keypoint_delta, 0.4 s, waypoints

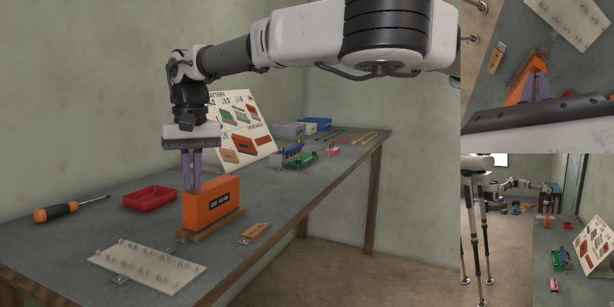R -78 208 677, 0 100 0, -96 0 -27, 8. Base. Camera 323, 0 22 98, 100 1 0

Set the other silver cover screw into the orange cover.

R500508501494501497509501501
